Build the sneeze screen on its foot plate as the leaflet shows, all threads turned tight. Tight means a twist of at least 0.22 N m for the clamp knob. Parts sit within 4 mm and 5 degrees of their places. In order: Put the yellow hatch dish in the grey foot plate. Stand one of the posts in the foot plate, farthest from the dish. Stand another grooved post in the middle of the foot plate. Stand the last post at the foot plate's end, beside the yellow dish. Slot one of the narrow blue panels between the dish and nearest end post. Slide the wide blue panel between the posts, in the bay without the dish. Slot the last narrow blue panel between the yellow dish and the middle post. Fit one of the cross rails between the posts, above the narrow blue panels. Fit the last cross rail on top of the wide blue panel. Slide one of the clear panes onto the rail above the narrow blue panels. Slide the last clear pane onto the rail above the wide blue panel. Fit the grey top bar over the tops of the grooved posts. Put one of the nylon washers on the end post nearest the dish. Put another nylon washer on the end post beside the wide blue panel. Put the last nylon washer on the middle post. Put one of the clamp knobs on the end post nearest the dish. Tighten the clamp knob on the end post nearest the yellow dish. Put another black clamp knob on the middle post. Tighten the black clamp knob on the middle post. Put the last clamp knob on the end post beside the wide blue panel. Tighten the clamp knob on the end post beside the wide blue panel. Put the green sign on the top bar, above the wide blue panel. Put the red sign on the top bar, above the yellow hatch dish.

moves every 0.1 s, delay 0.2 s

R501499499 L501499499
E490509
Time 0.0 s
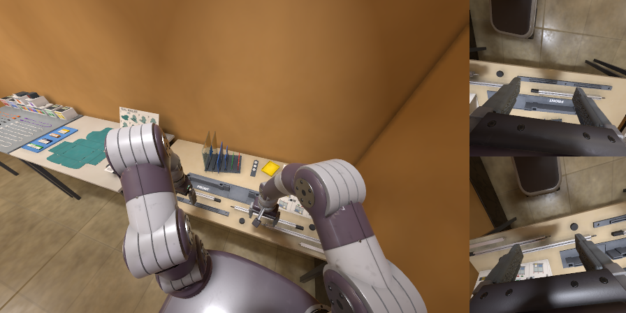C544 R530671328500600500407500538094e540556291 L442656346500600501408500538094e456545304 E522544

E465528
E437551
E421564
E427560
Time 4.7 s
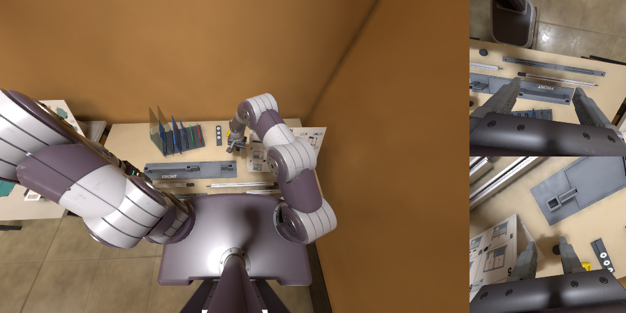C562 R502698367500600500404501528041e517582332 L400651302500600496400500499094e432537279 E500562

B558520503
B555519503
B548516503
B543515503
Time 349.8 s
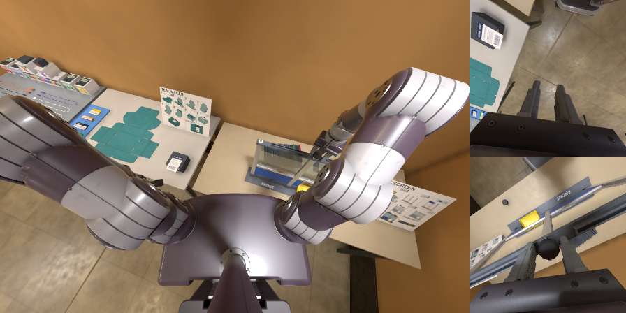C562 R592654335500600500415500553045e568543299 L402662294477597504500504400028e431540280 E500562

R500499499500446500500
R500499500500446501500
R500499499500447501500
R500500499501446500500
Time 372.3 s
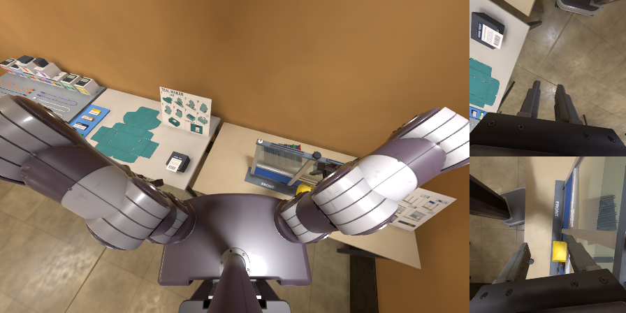C562 R588670310471595512509490599066e580552287 L402662294477597504500504400028e430540280 E500562

R499499500500500500500
hold
hold
hold
hold
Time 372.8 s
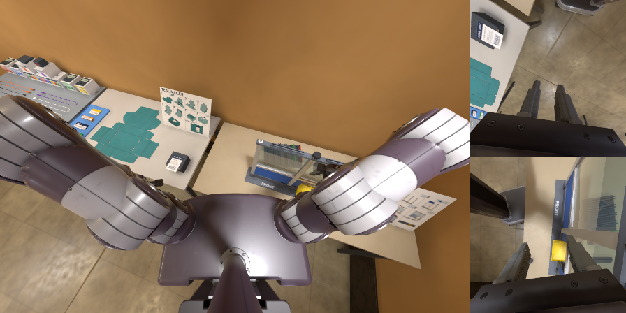C562 R589670310472595512508489599066e581552287 L402662294477597504500504400028e431540280 E500562

R500501501
hold
hold
hold
R505512496502492499500
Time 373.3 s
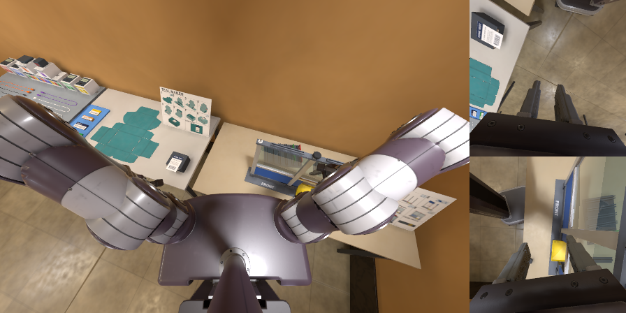C562 R589671310472595512509490599066e581553288 L402662294477597504500504400028e431540280 E500562

R511524492504484497500
R513529491505482496500
R513529492506482496500
R513528492506482497500
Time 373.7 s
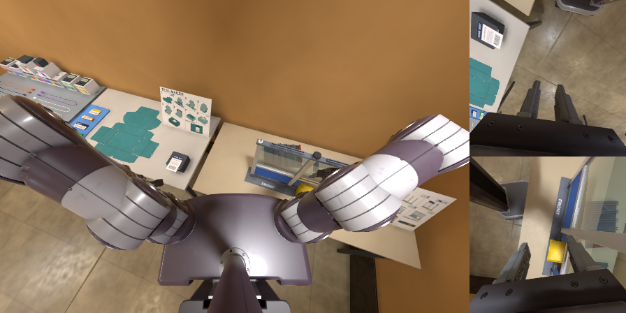C562 R591676309472595512497487599066e585557288 L402662294478597504500504400028e431540280 E500562

R513528492505482497500
R512529493505482496500
R512529493505483496500
R512528493505483496500
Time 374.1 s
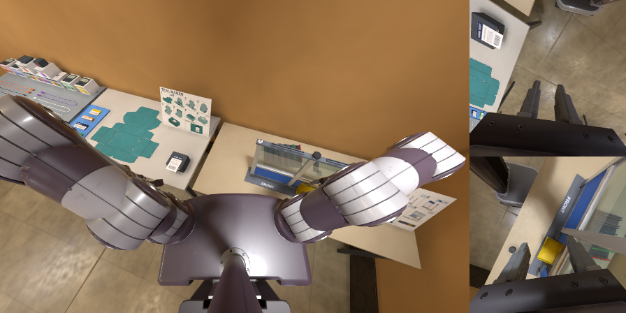C562 R597691305473596512465478591066e592569288 L402662294478597504500504400028e431540280 E500562

R513528493505482496500
R513528492505482496500
R513529491505482496500
R513529491505482495500
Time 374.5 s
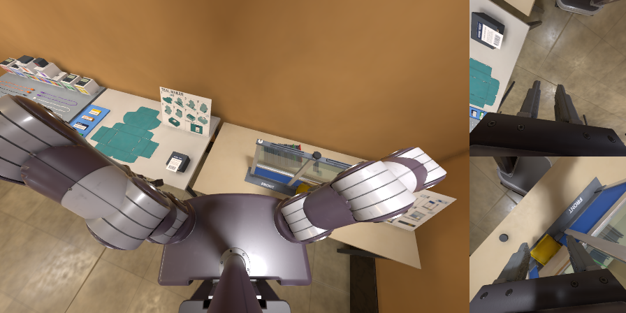C562 R603704302474596513441474577066e598581287 L402662294478597504500504400028e431540280 E500562

R513529491505482495500
R513528490505483495500
R512528489504483495500
R512527489503482495500
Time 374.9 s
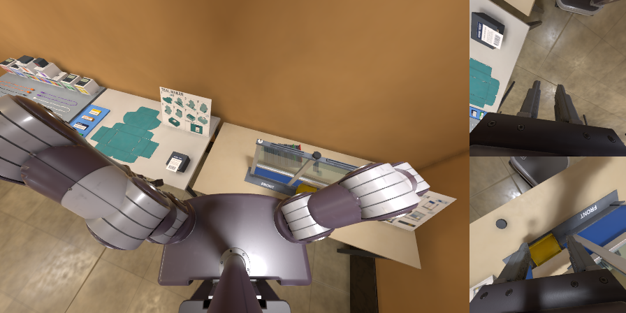C562 R609717298476596513421473555066e602594284 L402662294478597504500504400028e431540280 E500562

R512526488503482494500
R511524487503482494500
R510523487503482494500
R510521487502482494500
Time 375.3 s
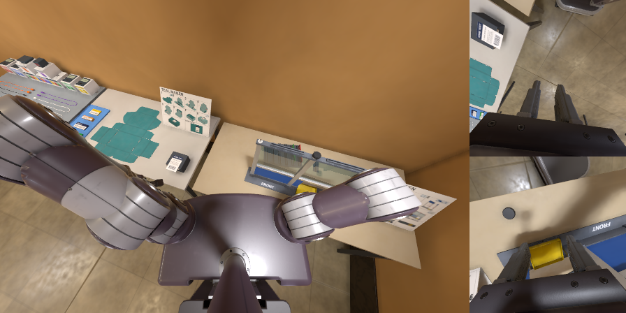C562 R614729293480597513408477530066e604606280 L402662294478597504500504400028e430540280 E500562

R510519486501482494500
R509517486500482494500
R509515486500482494500
R508514486499482493500
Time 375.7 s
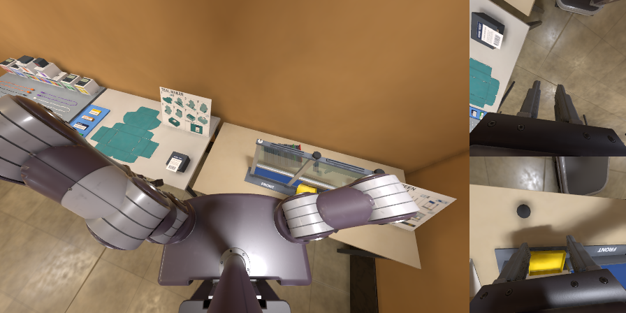C562 R619739287484598510401484502066e605616277 L402662294477597504500504400028e430540280 E500562

R507514485498483493500
R507514485497483493500
R506513485497484493500
R505511487497487493500
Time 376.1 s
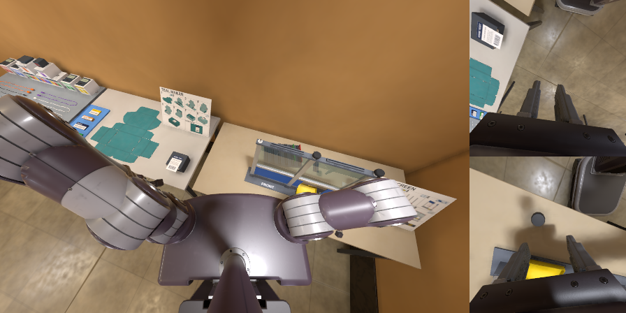C562 R622745280491599505403493475066e604622274 L402662294477597504500504400028e430540280 E500562

R503508491497490494500
R501503496498494497500
R499500499
hold
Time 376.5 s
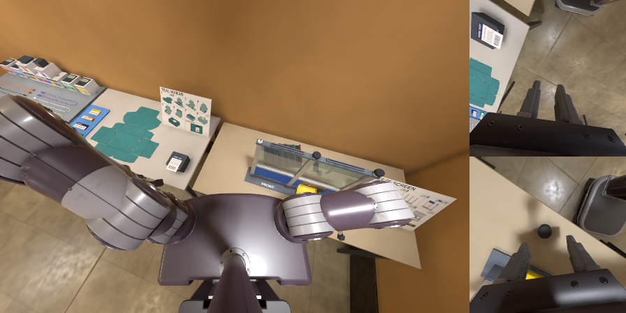C562 R624750275499600500409499458066e604626273 L402662294477597504500504400028e430540280 E500562

hold
hold
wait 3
R501507500
R502516499
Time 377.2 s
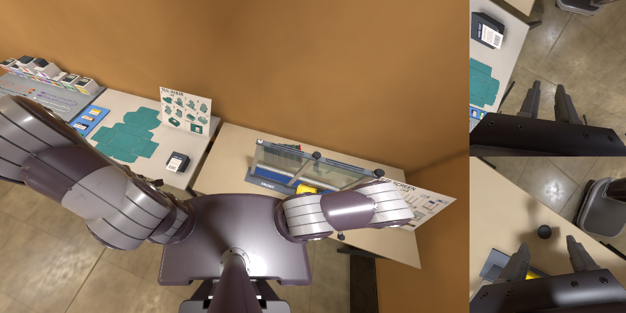C562 R624750275499600500410499457066e604626273 L402662294477597504500504400028e431540280 E500562

R502523499
R502527500500499499500
R501527500
R500522500
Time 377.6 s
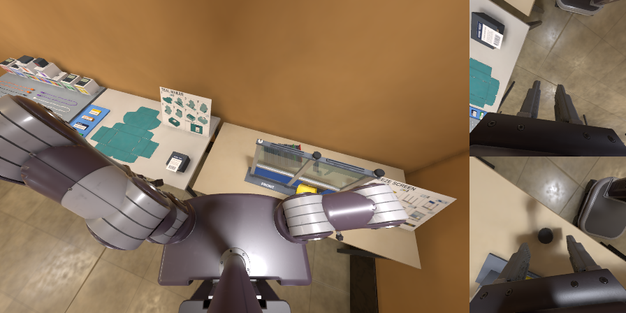C562 R625757275499600500410499457066e604633272 L402662294477597504500504400028e431540280 E500562

R500515500
R500510500
hold
hold
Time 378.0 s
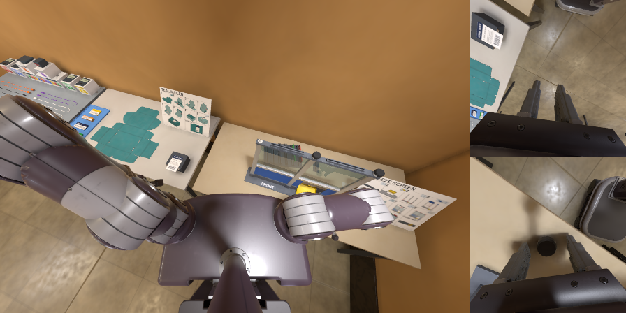C562 R626766275499600500410499457066e601644272 L402662294477597504500504400028e430540280 E500562

hold
R499499500500500500460
R499500500500500500460
R500500501500500500460
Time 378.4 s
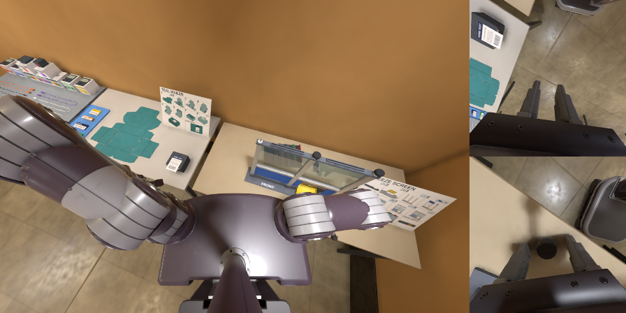C562 R626768275500600500410500457066e601646272 L402662294477597504500504400028e431540280 E500562

R500500501500500500464
R499500500
hold
hold
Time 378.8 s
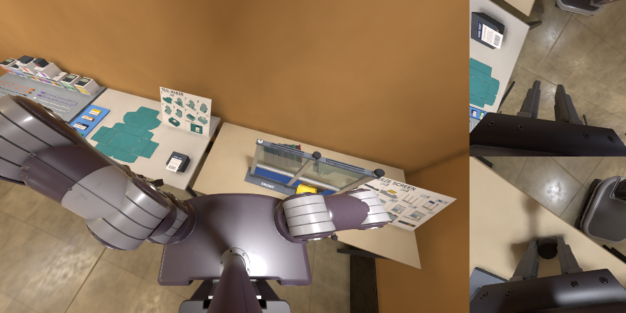C562 R626768275500600500410500457035e601646272 L402662294477597504500504400028e431540280 E500562

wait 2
R499490500
R498480501
R496472506499499502500
R491466513498497505500
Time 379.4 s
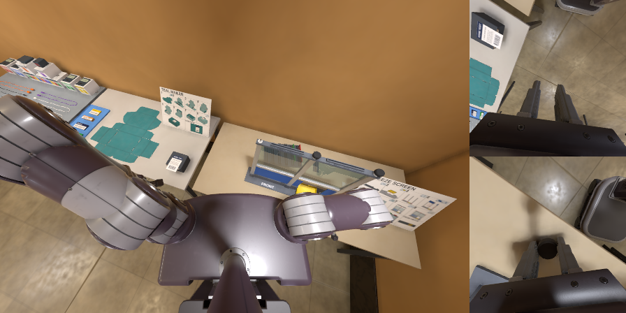C562 R626767275500600500410500457035e601644272 L402662294477597504500504400028e430540280 E500562

R483463520497495507500
R477463526497493508500
R471463528498492508500
R468462527498492506500
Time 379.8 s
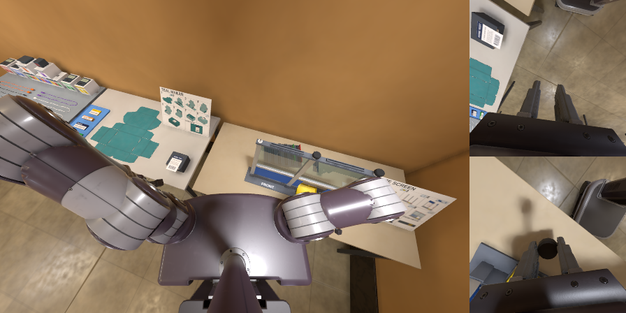C562 R620751282493600496413492452035e603629278 L402662295477597504500504400028e430540280 E500562

R466461524498492505500
R465461522498493505500e481463521
R466460519499493504500
R467459517499493503500
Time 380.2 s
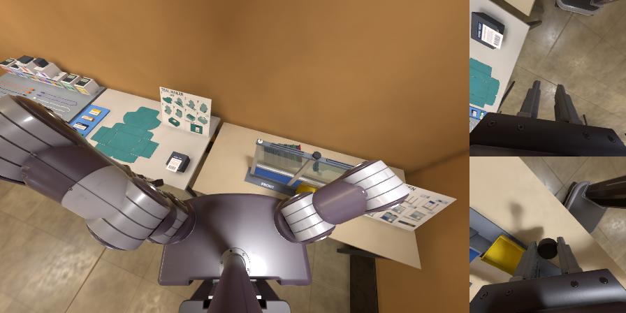C562 R607734293487599492420484442035e600613289 L402662294477597504500504400028e431540280 E500562

R467459516499494502500
R466458515499494501500
R466457513499494501500
R466458513500493500500
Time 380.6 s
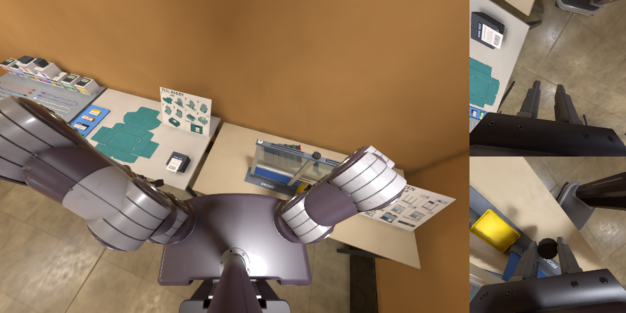C562 R593717301486598489426482435035e589596297 L402663294477597504500504400028e431540280 E500562

R465460514500493500500
R464462516499493500500
R464463519500493500500
R464463522500493500500
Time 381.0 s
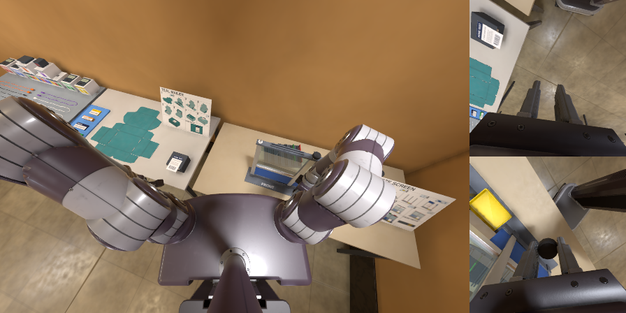C562 R578700307489598487433483428035e575578300 L402663294477597504500504400028e431540280 E500562

R465465523500493501500
R465465524501493501500
R465466525502493500500
R465465525502493500500
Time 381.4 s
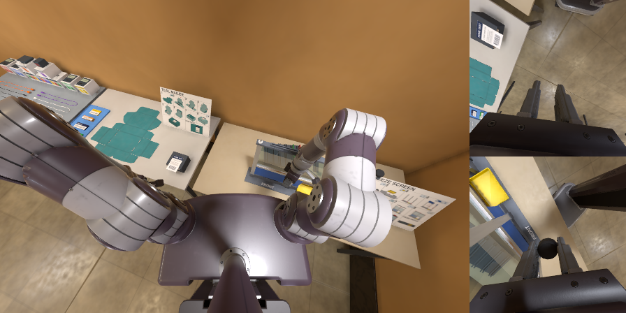C562 R562684317492599486441484421035e560564300 L402663294477597504500504400028e431540280 E500562

R465464525502493500500
R466464525503493500500
R467464527504493500500
R467464528505493500500
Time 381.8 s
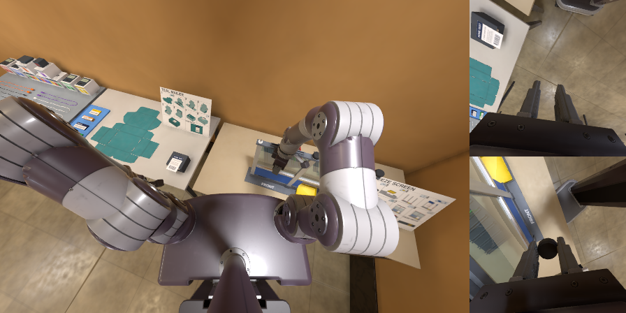C562 R547669327495599488449488415035e549555297 L402663294477597504500504400028e431540280 E500562

R469465531505493500500
R472468534504493499500
R475472540504493499500
R478479543504494499500
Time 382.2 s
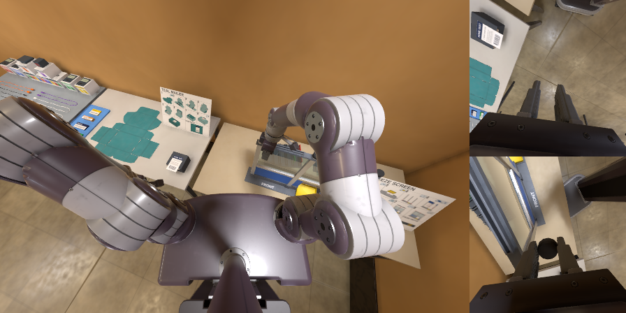C562 R533654340498600495458494409035e543549294 L402663294477597504500504400028e431540280 E500562

R485488539503496499500
R491493531503497499500
R496497517502498500500
R499499505
